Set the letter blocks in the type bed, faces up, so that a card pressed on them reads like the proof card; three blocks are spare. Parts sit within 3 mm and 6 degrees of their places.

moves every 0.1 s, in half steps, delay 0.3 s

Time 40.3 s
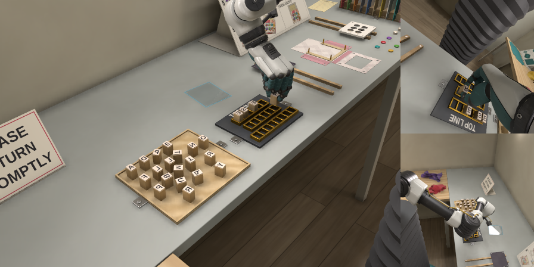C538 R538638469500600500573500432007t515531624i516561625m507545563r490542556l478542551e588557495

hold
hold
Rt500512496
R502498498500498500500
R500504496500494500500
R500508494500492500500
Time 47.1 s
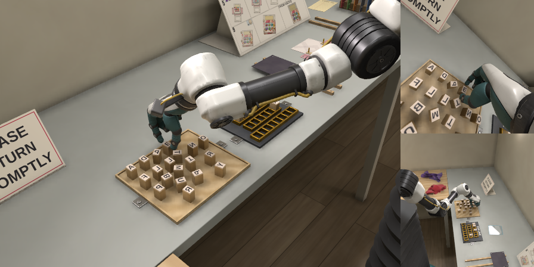C538 R472642428500600500424500565014t515526624i515568626m506544574r490540566l479539559e570585425

Rt500501500i501495500
Rt500503499i501494498m500500499
R504484498t500508498i501491497m500500497r500500498l500501498
R504470498t501512496i501489496r500500497l501500497
R504452500i501490497m500500497l501500497
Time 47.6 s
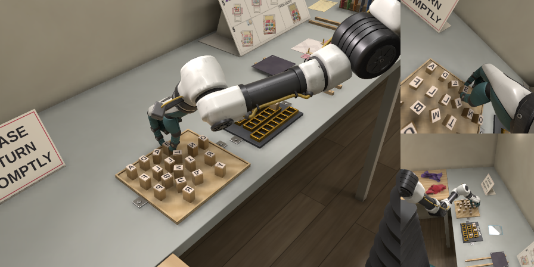C538 R472643428500600500424500565008t515529625i516561626m506544574r490540566l479539559e570584425

R506446502500494500500t502513497i502489497m500500497r500500497l501500497
R516454507500480500500t501512497m500500497r500500497
R529470516500462500500m500500497l500500498
R547486527500440500500m500500497r500500497l500500498
R556492533500424500500
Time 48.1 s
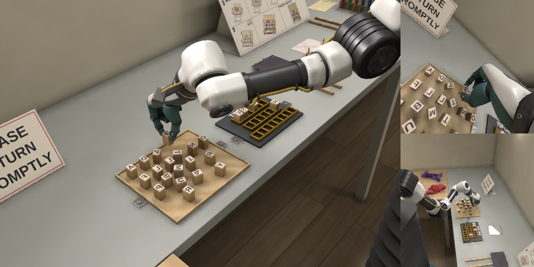C538 R473634429500600500421500561007t515531624i516561626m507544569r491540561l479539555e573586428

R562496535500414500500m500500497r499501497l500501498
R562496533498412500500
R564496534498410500500m500500497
R564496534498410500500m500501498r500501499l500501499
R564498536498410500500
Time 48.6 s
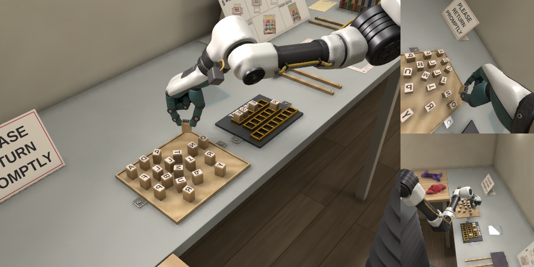C538 R486632437500600501400500504007t515531624i516561626m507544565r490541558l479540552e588589455

R562498533498412500500
R560496533498412500500r500501499l500501499
R558496533498414500500
R558496535498416500500
R558496535498416498500
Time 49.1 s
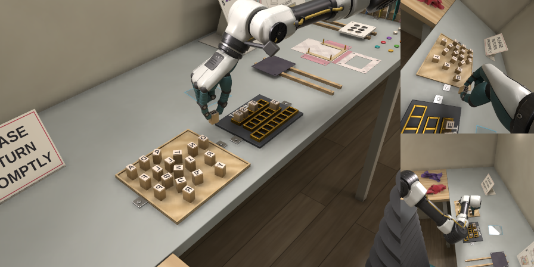C538 R501633445500600501425500434007t515531624i516561626m507545563r490542557l478541551e593570487

R558496535500416498500
R558494533500414498500
R560496535500412498500
R560496535498410498500
R562496535498410498500
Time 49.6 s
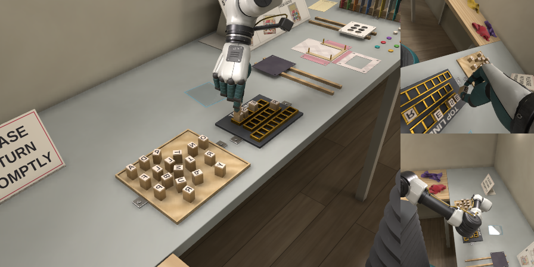C538 R516633454499600501487501401007t515531624i516561626m507545563r490542556l478542551e587553497

R562496535500412498500
R554498533502422500500
R545500526502436498500
R529506518502458498500
R516516509500478498500
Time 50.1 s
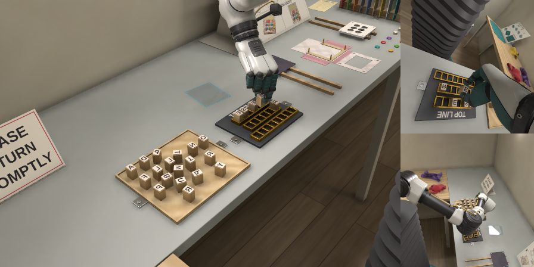C538 R531632462499600499558500418007t515531624i516561626m507545563r490542556l478542551e586555496

R506520504500492500500t502511497r500501500
R502518500
R500508498502500500500
hold
hold
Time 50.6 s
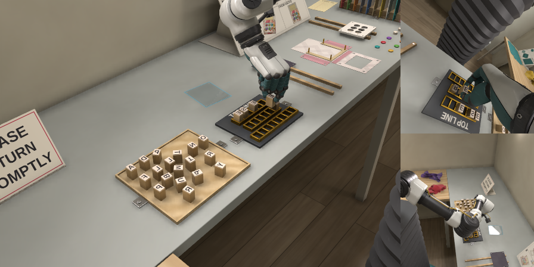C538 R535636465499600499573500432007t516531624i516561626m507545563r490543556l478542551e587560493

hold
R502502498
R502506498
R502510498
R500512498
R500512498
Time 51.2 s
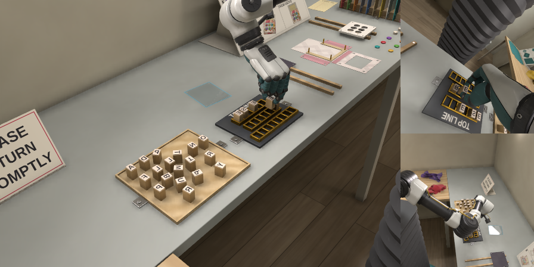C538 R535637465500600500573500432007t516531624i516561626m507545563r490543556l478542551e587562492

R500510498
hold
hold
hold
R500502498
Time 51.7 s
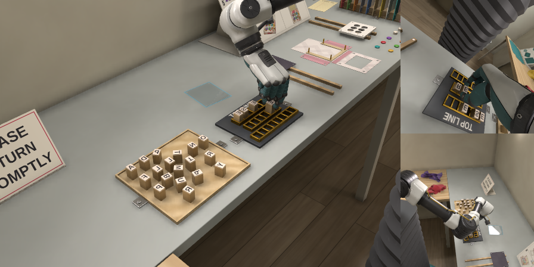C538 R535641465500600500573500432007t516531624i516561626m507545563r490543556l478542551e588565489

R502506498t501508498i501491497
R502506498t500503499i500497499
Rt500499500i500501500
R500500498t500497500i500503500
R500498498t500497500i500503500
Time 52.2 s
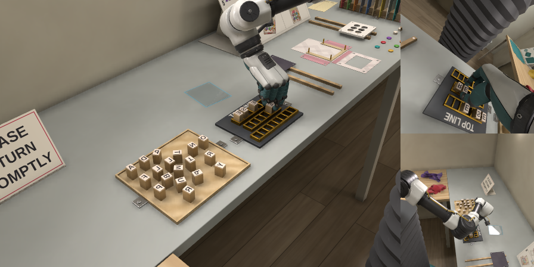C538 R535642465500600500573500432008t516530624i516561626m507545563r490543556l478542551e588566488

R500490498
R500480498t500501500i500503500m500499503r500499502l500499502
R500470498t500501500r500499504l500499503
R498466496500504500500t500499500i500502499m500499507l501498506
R487470487500516500500m500500505r500499506l500499504
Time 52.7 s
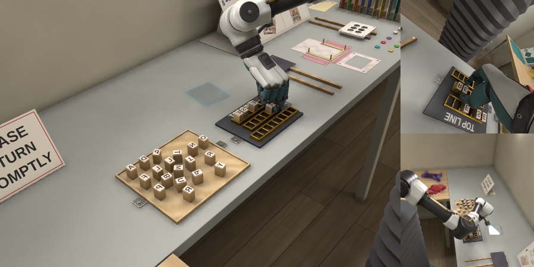C538 R535641465499600500573500432013t515527624i516565626m507545564r490543556l478542551e588565489

R471478476500534500500i499501500m500500504l500500502
R452486461500558500500m500500502r500499504l500500502
R437492448500576500500m499500502
R425496440500588500500m499500502r500500502
R423498438498590500500m500500502l500500501
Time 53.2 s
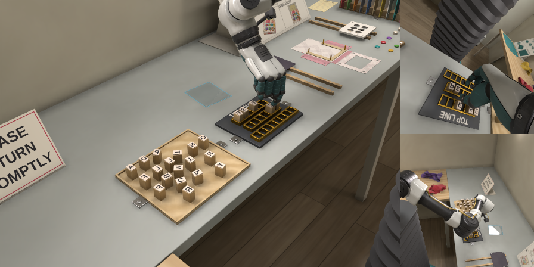C538 R530635461500600500557500418015t515527624i515568626m507544571r490541564l478540556e586560492

R421498438500592500500m500500502r500500501
R421498436500592502500m500500502l501500501
R421496436500592502500
R421496436500594502500
R421496436500592502500l500499501
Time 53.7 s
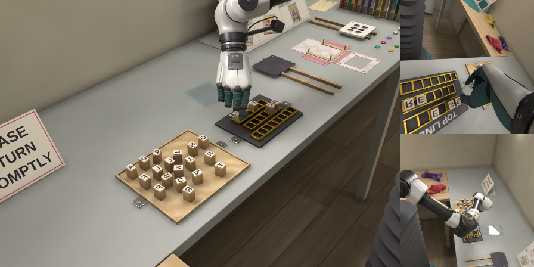C538 R511635446501600500484501401014t515527624i515568626m506544574r490541566l478540558e586566487

R422498434500592504500
R421498436502594504500
R423498438502592502500
R429502442502584500500
R439506449502572500500
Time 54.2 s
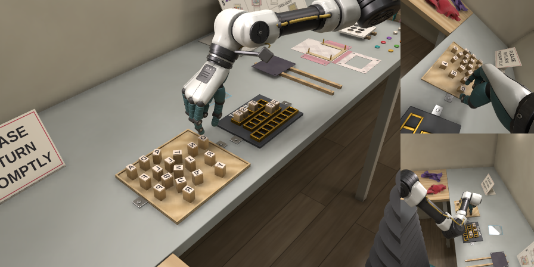C538 R491635431500600499419500441014t515527624i515568626m506543574r490541566l479539560e587584466

R460508464504550502500
R479506479504528502500
R494502492502512502500
hold
R502496500
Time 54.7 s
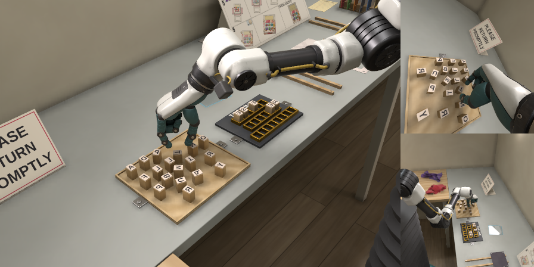C538 R478637421500600499401500490014t515527624i515568626m506543574r490541566l479539560e581590440

R502496498502500500500
hold
hold
hold
R502508500
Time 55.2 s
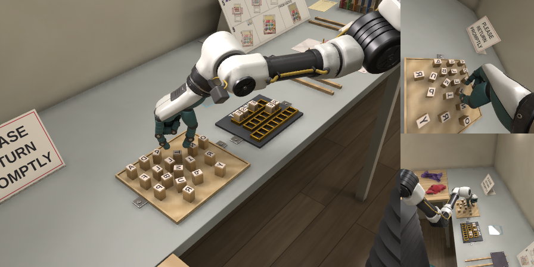C538 R478637421500600500400500491014t515527624i515568626m506543574r490541566l479539560e581590439

R502518500
R504522500
R502518498
R502514498
R502508498t500505500i501494500
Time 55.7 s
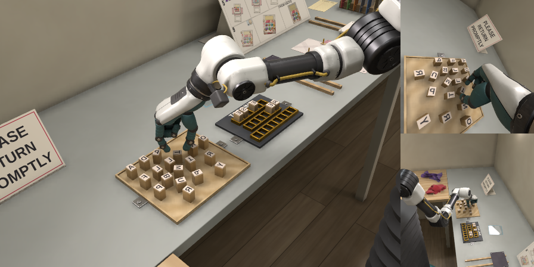C538 R478640421500600500400500491014t515527624i515568626m506543574r490541566l479539560e581590438

R502502500t500509500
R502500500t499504500i500494500
Rt500499500i500496500
R502496500t500502499i500494498m500500499l500500499
R502484498t501508498i501491497m500500497r500500497l500501498
